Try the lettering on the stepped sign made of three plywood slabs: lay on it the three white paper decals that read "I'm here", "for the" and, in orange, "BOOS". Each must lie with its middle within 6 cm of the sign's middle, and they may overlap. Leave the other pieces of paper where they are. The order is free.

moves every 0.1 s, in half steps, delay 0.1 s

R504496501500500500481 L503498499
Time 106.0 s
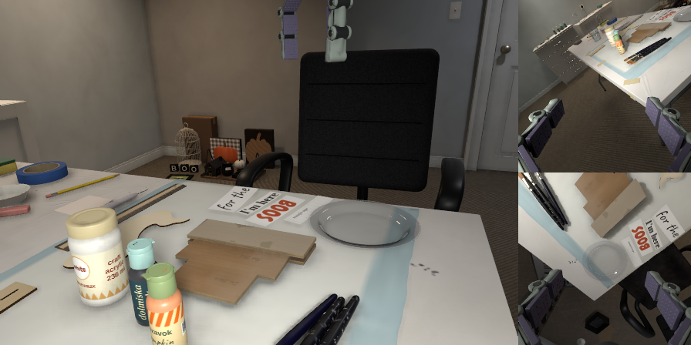C518 R515506376500600500462500592106e576412416 L533532230432530567572543554106e639489229

R483496516500506508500
R451494537498516518463e521550515
R421496559496526528500e524560518
R407498576496532532460e527568515
R408502589498534535464e517550507
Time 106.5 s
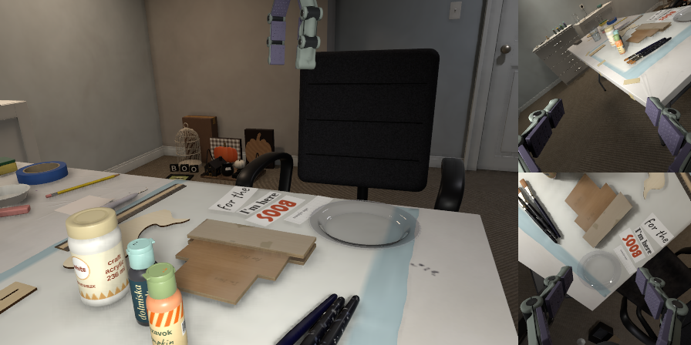C518 R506505382491600499470498595080e578418418 L533532230432530567572543554106e639489229

R413506599498538535460e511540505
R422514603498540533500e513558504
R429524608499542531482
R440540607498544527500
R453556605499546525500
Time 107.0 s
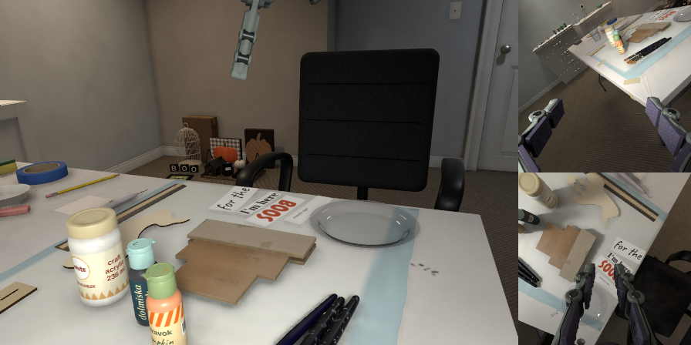C518 R489508401470595502496497600025e582429419 L533532230432530567572543554106e639488229

R468578595498546518500
R481598582500546515500
R494616561500544508500
R505628537499540504500
R512610516499530502500
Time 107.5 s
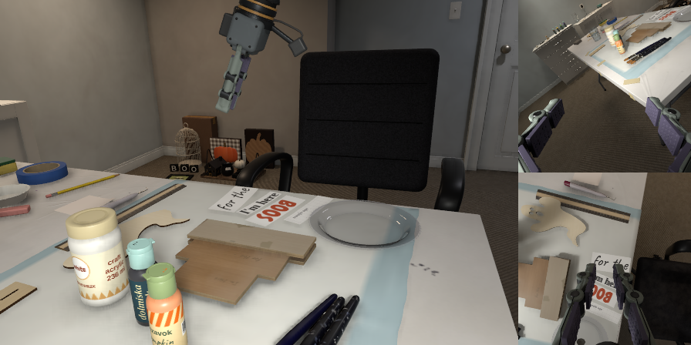C518 R483526419463592510527500596025e584452413 L533532230432530567572543554106e639488229

R511570504
R508532500
R506508500502504501500
hold
hold
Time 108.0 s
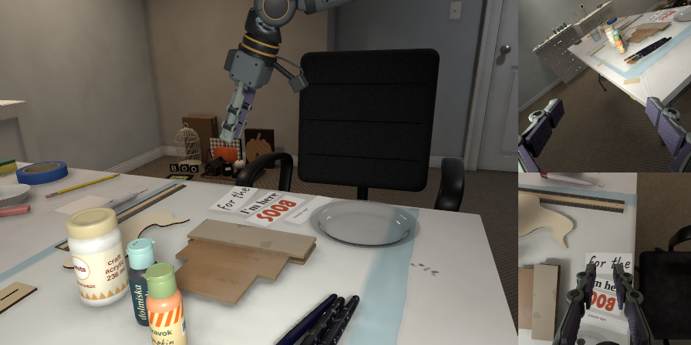C518 R484537420464592514536500593025e583462405 L533532230432530567572543554106e639488229

hold
R503502499e497508497 L502502501e498506499
R503514499e497520497 L502516501e498518499
R503532499e497538497 L503534499e496534499
R503552499e496554492 L503552499e494546500
R503562499e497562491 L503564499e492552500
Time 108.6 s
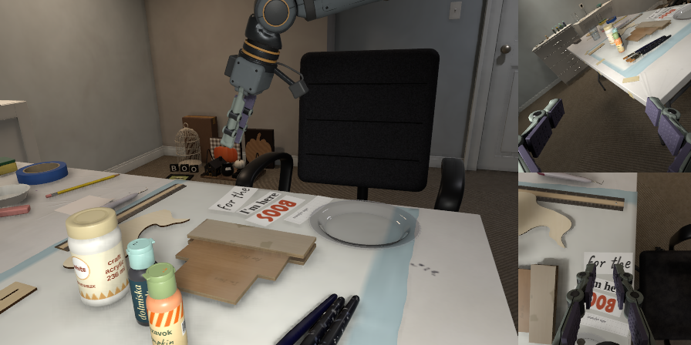C518 R484541420464592514537500593025e583464405 L533536230432530567572543554106e639491229

R503562499e496564492 L503564499e494554500
R503558499e497562495 L503560499e496556501
R503556499e497560497 L503556499e498556499
R503550499e498558499 L504552499e500558500
R503538499e501550504 L502540501e504556501
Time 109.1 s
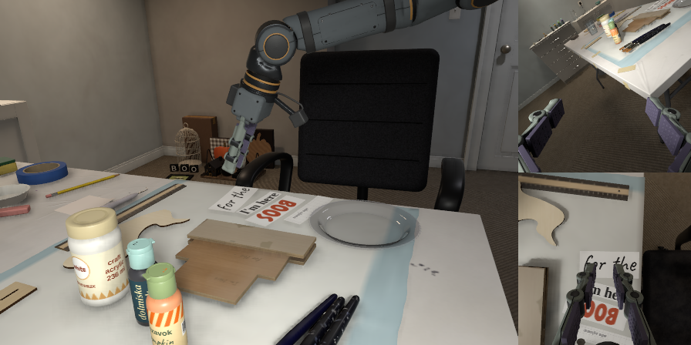C518 R484553420464592514537500593025e583476404 L533548230432530567572543554106e638501229

hold
L503508499
hold
hold
hold
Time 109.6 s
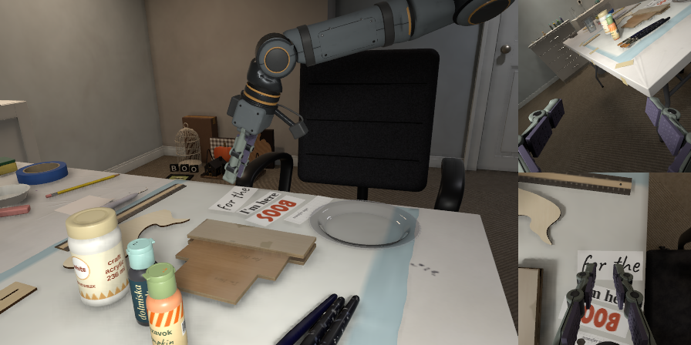C518 R484557420464592514537500593025e583482405 L533552230432530567572543554106e639509229

hold
R492520512
R484540524501500503500
R482554526
R486556519
R493548508
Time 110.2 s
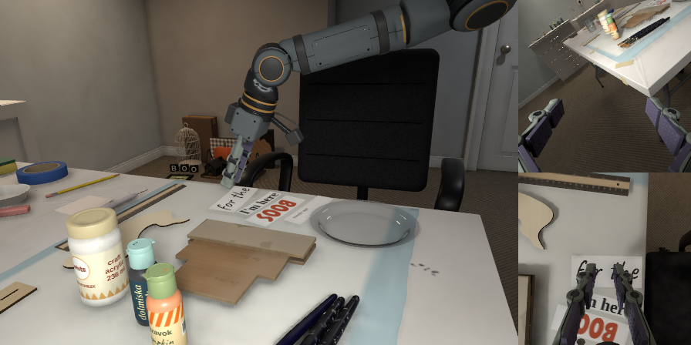C518 R482562423464592514537500593025e579485400 L533552230432530567572543554106e639509229

R497538503
R492522504
R487510507502500501475
R489508503
R491506501
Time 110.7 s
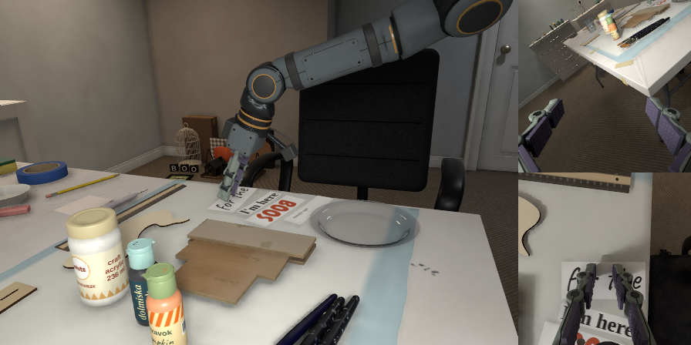C518 R480569425463592515537500593025e572486393 L534552230432530567572543554106e639509229

hold
hold
hold
hold
hold
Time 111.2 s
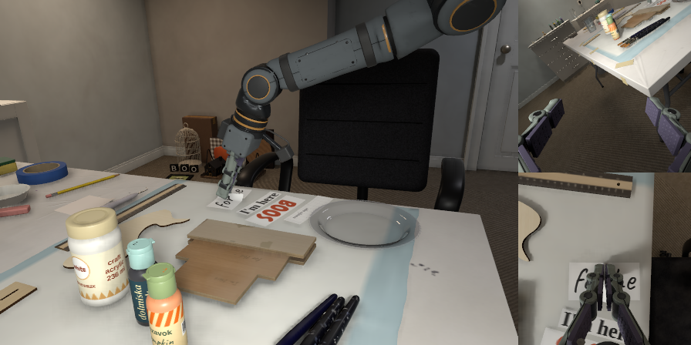C518 R478569425463592515537500593002e570485391 L533552230432530567572543554106e639509229

hold
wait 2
R507476498
R509448492
R512416476
R517400453499500497500
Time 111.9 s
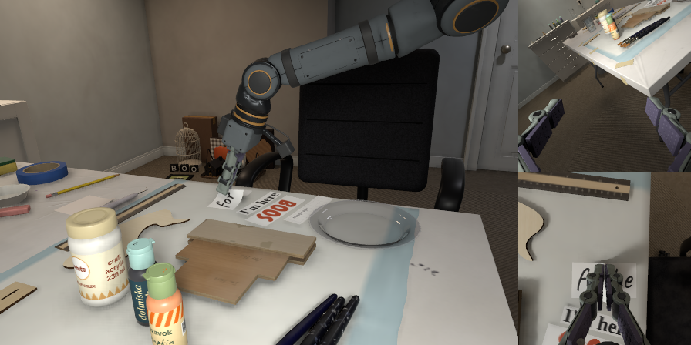C518 R478565425463592515537499593002e573486394 L533553230432530567573543554106e639509229

R526402422502500494500
R533416393502500492500 L503498499
R540438372503500490500
R543456362504500489500
R546474357504502489500
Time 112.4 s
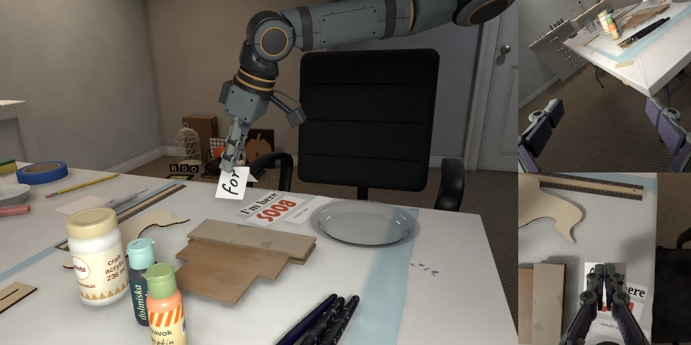C518 R483549408466592517537496593002e582482405 L533552230432530567572543554106e639509229

R545486355505502489500
R545496355505502489500
R543502356505502491500
R542508364505502491500
R537512380504502493500
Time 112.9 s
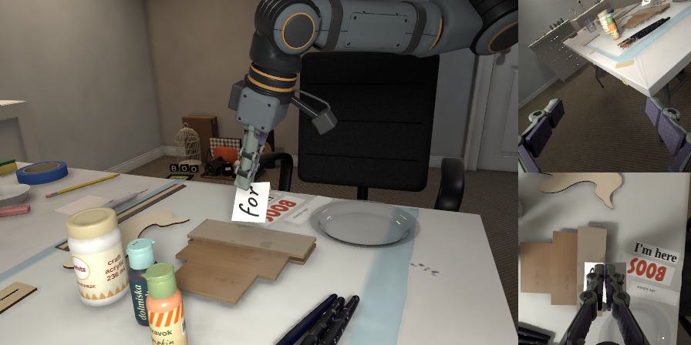C518 R492548380473594521537490592002e584493395 L533552230432530567572543554106e639509229

R526510416
R515504452501502496500
hold
R504500495
hold
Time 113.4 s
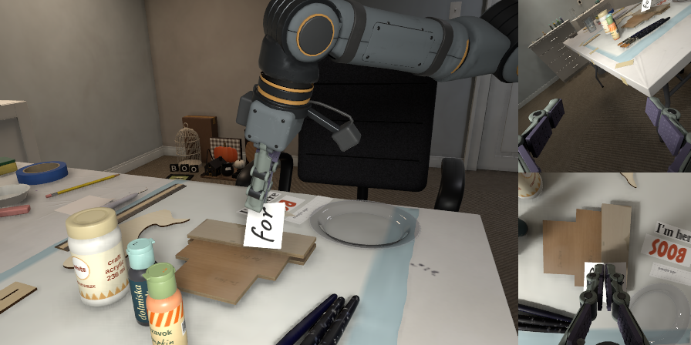C518 R495549366476594523538488592002e585502382 L533552230432530567572543554106e639509229

hold
hold
hold
R504496501
hold
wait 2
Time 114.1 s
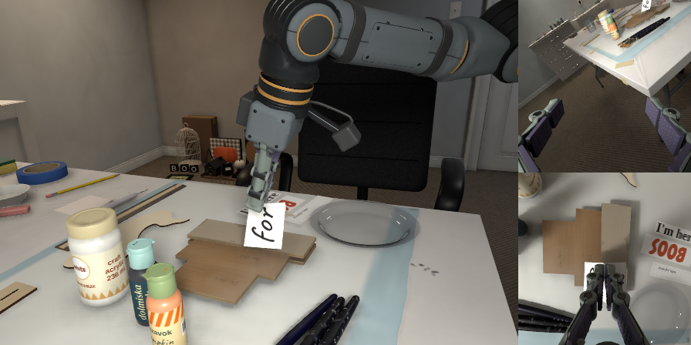C518 R496549366476595523538488592002e585502382 L533552230432530567572543554106e639509229

hold
R503520499500502500500
R502540501500504500500
R502558501
R503562499
R503558499
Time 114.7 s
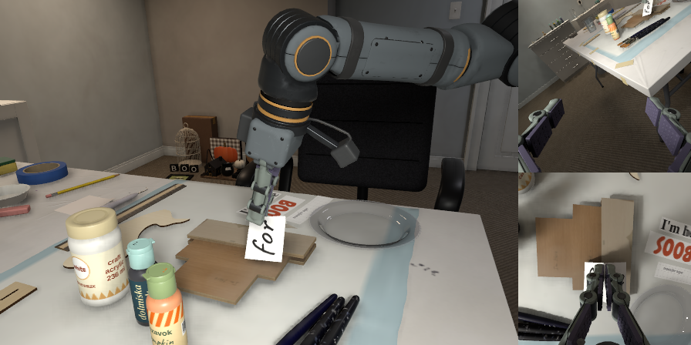C518 R496556367477595523540488591002e586503380 L533552230432530567572543554106e639509229

R504552499
R502540501
R502530501499502502534
hold
hold
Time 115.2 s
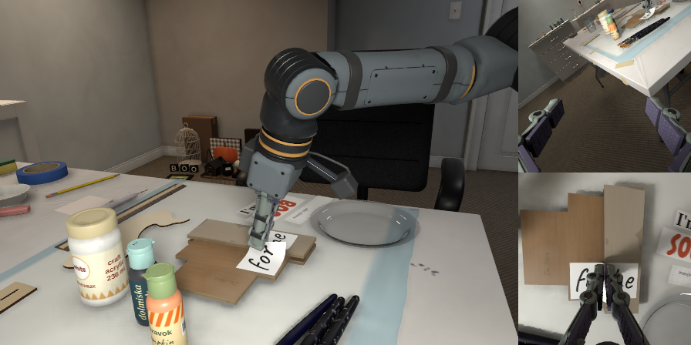C518 R495565367477594523540488591002e587505377 L533552230432530567572543554106e639509229

hold
hold
hold
hold
hold
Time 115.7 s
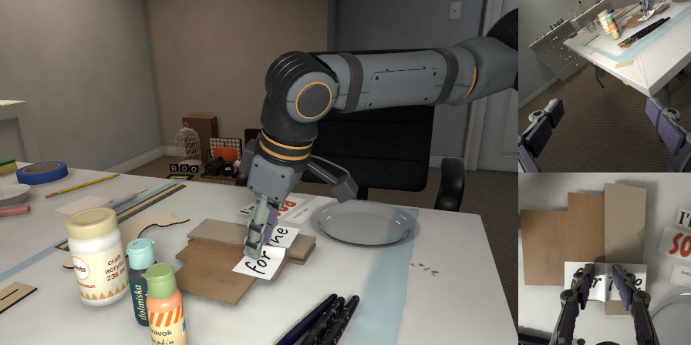C518 R496565366476594523541488591034e587505376 L533552230432530567572543554106e639509229

hold
hold
R503476509
R504450522500500500497
R502432549499504502500 L502498501
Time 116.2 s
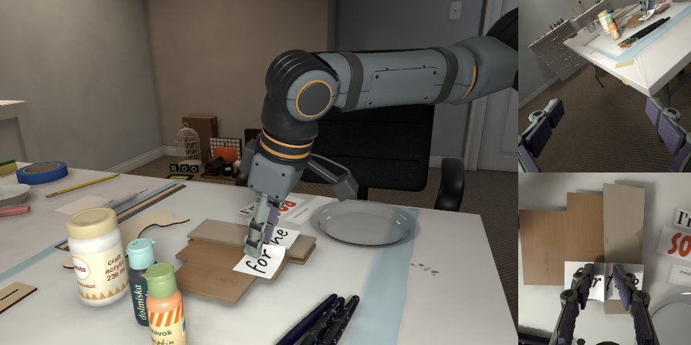C518 R496564367477594523541488591035e587505377 L533553230432530567572543554106e639509229

R504432575497508503492
R504444602494510505500
R505460619494510506497
R504476629493512508500
R503490631493512508500
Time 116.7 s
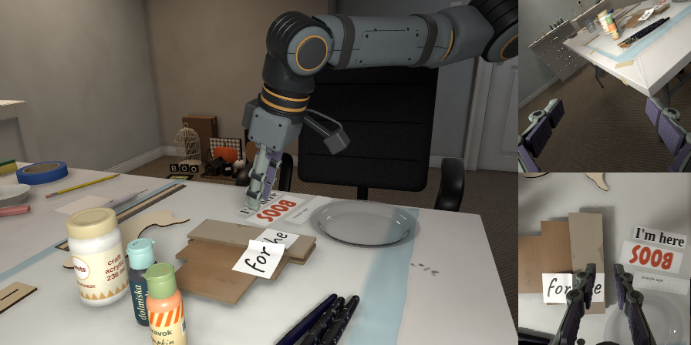C518 R496554384475594522546492589025e587495394 L533553230432530567572543554106e639509229

R503502631493512508500
R505512627493512508500
R503520618496512507500
R503524604496510507500
R503518570
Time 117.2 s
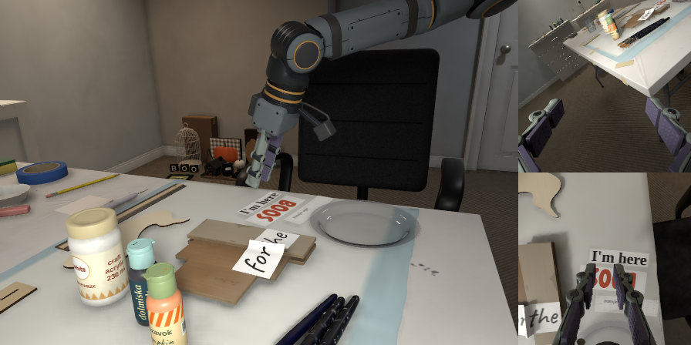C518 R496556409472594520553498585025e589480410 L533552230432530567572543554106e639509229

R505510539499504504500
hold
hold
hold
hold
R496518505500502500500
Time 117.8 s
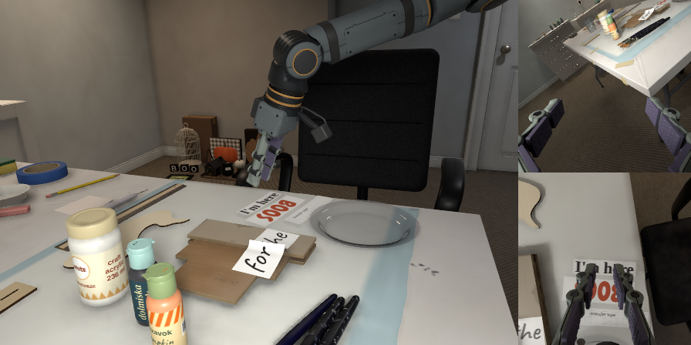C518 R496558416470594519555500583025e590477412 L533553230432530567572543554106e639509229

R491538508500506500500
R489552507
R492552504
R496544499
R498534499
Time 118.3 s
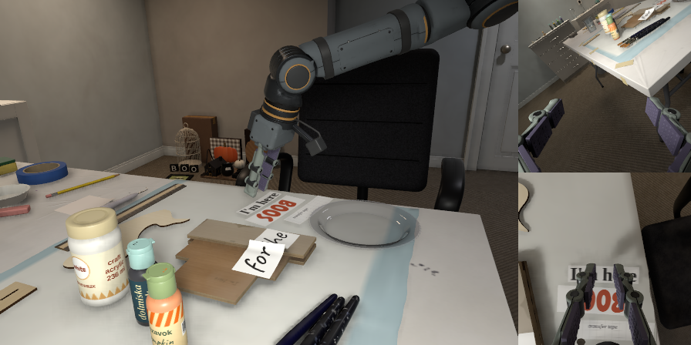C518 R495565417471594520557500582025e588484406 L533553230432530567572543554106e639509229

R494520505
R489510509502502501475
R489506509
hold
R496506505500500500500
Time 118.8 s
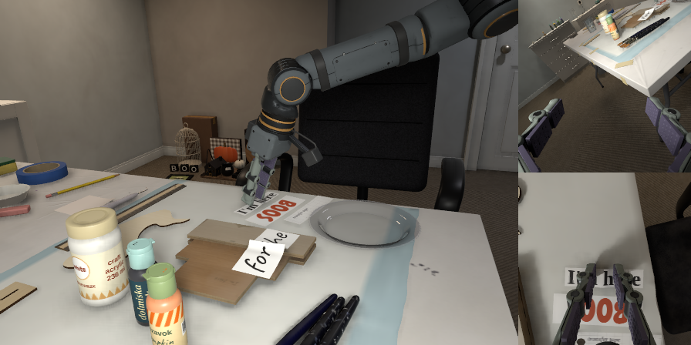C518 R493569418471593520558500582022e585488402 L534552230432530567572543554106e639508229

hold
R504502501
hold
hold
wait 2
R503476497
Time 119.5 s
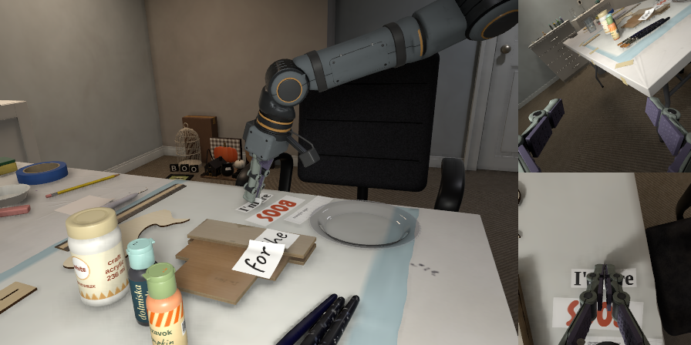C518 R492569419471593521558500582001e585488401 L533553230432530567572543554106e639509229

R502448492
R500416479501498498500
R498396460503496499500
R495398427504492495500
R490410398506488494500
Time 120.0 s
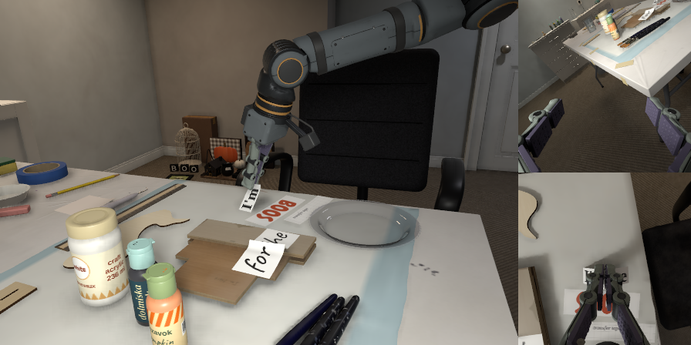C518 R492559416471593521557499582001e587483407 L533552230432530567572543554106e639509229

R487434374507484492500
R483456361508482494500
R481476354508482494500
R481492352508484494500
R481504360508484494500
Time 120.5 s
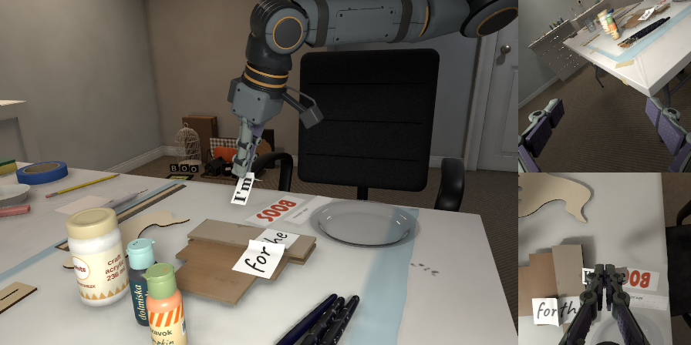C518 R489547393473594522548493587001e583488400 L533553230432530567572543554106e639509229

R485512374508486494500
R489510413
R496506451
hold
hold
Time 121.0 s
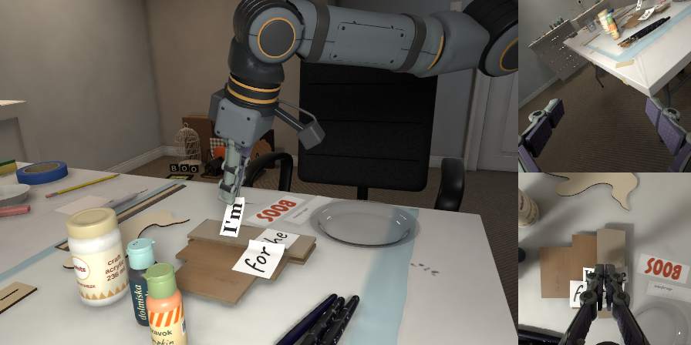C518 R485549372474593525541487590001e579499380 L533553230432530567572543554106e639509229

R503498499
hold
R503502499
R502520501
R502540501
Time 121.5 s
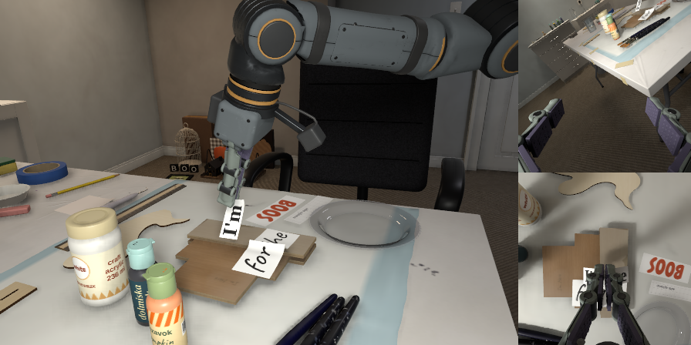C518 R486549371474593525541487591001e579500379 L533553230432530567572543554106e639509229

R502556501
R502562501
R502558501
R503550499
R503540499
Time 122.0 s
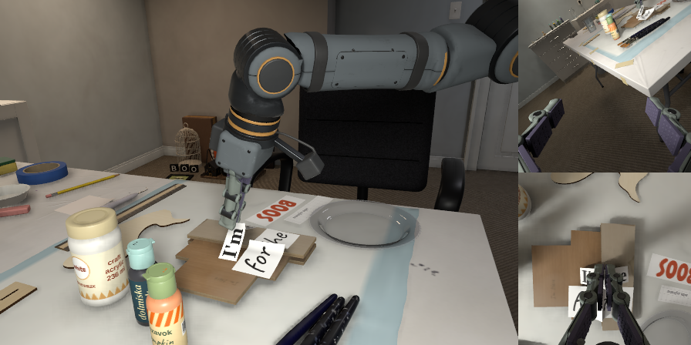C518 R485560371475594525541487590001e579501376 L533553230432530567572543554106e639509229

R503528499499500502535
hold
hold
hold
hold
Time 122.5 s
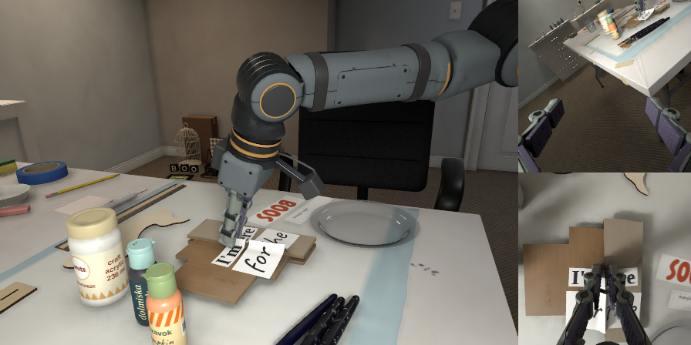C518 R485565371474593524541488590014e579502374 L533553230432530567572543554106e639509229

hold
hold
hold
hold
R508474509
